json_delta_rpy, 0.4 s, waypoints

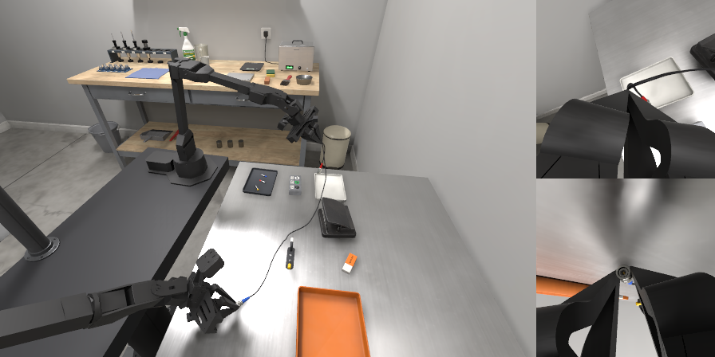R 429 -44 867, 62 37 -69, -70 66 -27, 13. L 579 497 1024, 68 5 -73, -39 -82 -42, 0. Camera 576 -293 1478, -18 76 -63, 98 22 -1

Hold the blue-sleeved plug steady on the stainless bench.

{"right": {"position": {"x": 0.0, "y": 0.1, "z": 0.0}, "rotation": {"roll": 0.1, "pitch": 0.0, "yaw": 0.0}, "grip": 0.04}, "left": {"position": {"x": -13.4, "y": 6.7, "z": -22.2}, "rotation": {"roll": 0.2, "pitch": 0.1, "yaw": 0.6}}}
